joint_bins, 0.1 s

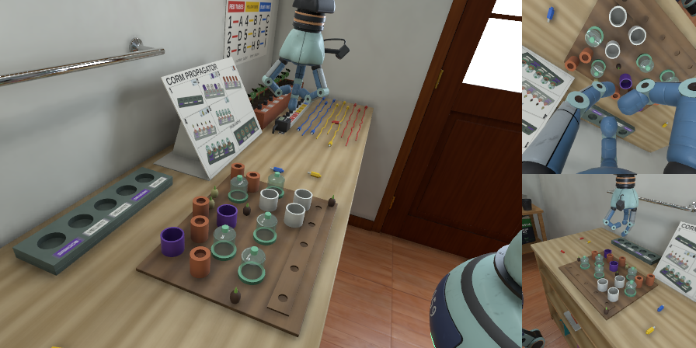R joints 26 15 99 3 57 -125, 435 -207 279, 4 -2 -100, -14 99 -3, 9, tips 0 0 147, 17 10 108, -16 9 108. Torso joints 292. Base. Camera 279 454 481, 26 -83 -49, -93 -35 11

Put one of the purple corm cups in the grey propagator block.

121 134 124 127 122 126 18 128 128 128 128 128 128 128 128 128 128 128 128 128
